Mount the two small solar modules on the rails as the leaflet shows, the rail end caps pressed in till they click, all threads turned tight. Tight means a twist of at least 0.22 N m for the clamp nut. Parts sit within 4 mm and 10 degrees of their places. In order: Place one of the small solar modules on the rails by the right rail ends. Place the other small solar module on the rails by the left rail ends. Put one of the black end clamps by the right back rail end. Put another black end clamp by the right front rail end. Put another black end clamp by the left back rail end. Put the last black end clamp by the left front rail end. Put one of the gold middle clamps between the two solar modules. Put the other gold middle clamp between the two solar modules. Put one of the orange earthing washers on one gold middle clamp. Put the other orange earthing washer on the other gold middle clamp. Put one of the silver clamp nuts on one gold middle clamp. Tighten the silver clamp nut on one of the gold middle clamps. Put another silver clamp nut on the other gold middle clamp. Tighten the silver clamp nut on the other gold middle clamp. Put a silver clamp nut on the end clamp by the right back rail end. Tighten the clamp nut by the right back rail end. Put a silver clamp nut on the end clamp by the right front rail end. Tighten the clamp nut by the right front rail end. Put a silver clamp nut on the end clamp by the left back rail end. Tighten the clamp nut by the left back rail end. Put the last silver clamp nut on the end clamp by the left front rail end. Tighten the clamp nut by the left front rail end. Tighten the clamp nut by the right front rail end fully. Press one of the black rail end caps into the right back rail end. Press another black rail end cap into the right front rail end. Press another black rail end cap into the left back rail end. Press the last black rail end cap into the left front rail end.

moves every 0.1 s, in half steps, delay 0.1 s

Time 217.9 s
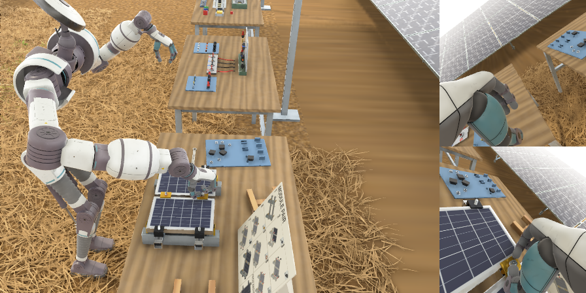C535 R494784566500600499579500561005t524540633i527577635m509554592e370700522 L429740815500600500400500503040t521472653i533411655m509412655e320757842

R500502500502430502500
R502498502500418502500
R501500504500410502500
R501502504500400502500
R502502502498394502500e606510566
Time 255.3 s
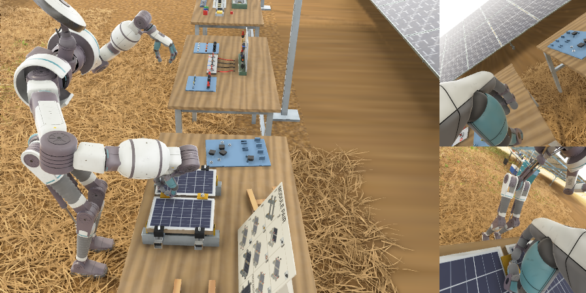C535 R456784568500600498444501583001t525542634i528573635m509556579e372703522 L429740815500600500400500503040t521472653i533411655m509412655e321758842

R501500496502610498500
R499500496502610498500
R499500496502608498500
R498500498503600496500
R498500498503592496500
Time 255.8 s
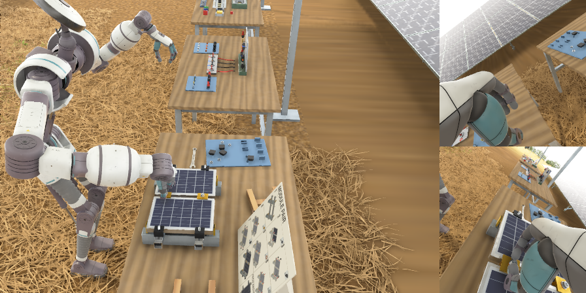C535 R456784567498600499527502596001t525543634i528573635m509556579e352701516 L429740815500600500400500503040t521472653i533411655m509412655e321758842

R496500497503582496500
R496502497502572498500
R496502499500564498500
R496502499500562498500
R498502500500560498500
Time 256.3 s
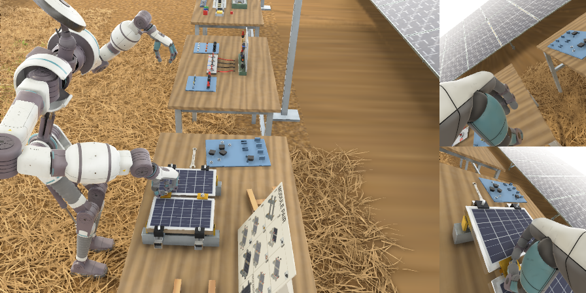C535 R456784567499600500585501553001t525543634i528573635m509556579e333700513 L429740815500600500400500503040t521472653i533411655m509412655e321757842

R498502500500560498500
R498502500500558498500
R498502500500560498500
R498502500500564500500
R498500500498566500500
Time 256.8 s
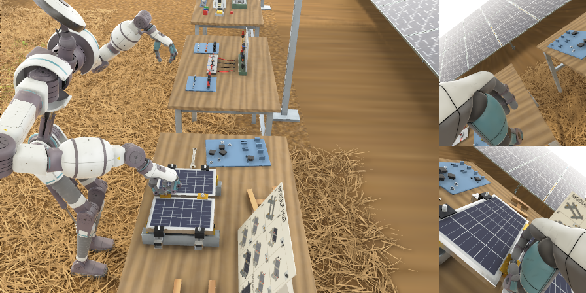C535 R455784567499600501600501502001t526543634i528573635m509556579e331699513 L429740815500600500400500503040t521472653i533411655m509412655e321757842

R498500502498570498500
R498500502498578498500e550506503
R498500502500588500500
R498500502500598500500
R498500502500604502500e610510520
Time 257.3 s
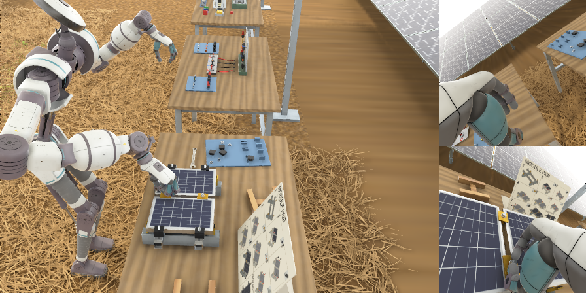C535 R455784567500600502575501434001t526543634i528573635m509556579e345701515 L429740815500600500400500502040t521472653i533411655m509412655e321757842

R500500502498608502500
R499500504498610502500
R499502504498610502500e615514539
R499502504499610504500
R500500502497592504500
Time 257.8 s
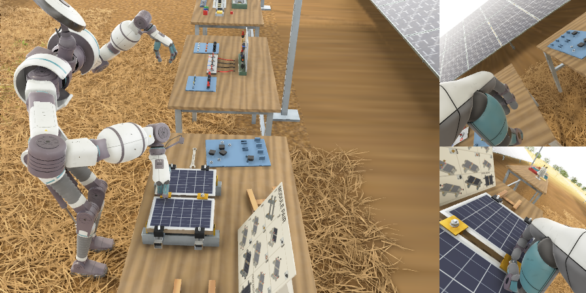C535 R454784567502600501488502401001t526543634i528573635m509556579e372705522 L429740815500600500400500503040t521472653i533411655m509412655e321757842

R500500502497564504500
R500500502500536502500
R500500500500516502500
hold
hold
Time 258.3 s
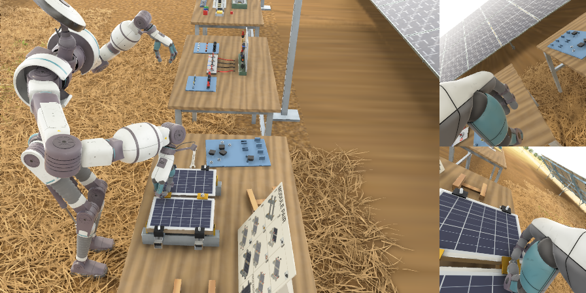C535 R454784568500600500457500410001t526543634i528573635m509556579e378707526 L429740815500600500400500503040t521472653i533411655m509412655e321757842

R500500500500498500500t501510495
R500496498500490500500t500505498i500495498e496490497
R500494498500476500500t500499500i500499500e487486492
R501494496500442500500i500501500
R501496496500410500500t500499500i500502500
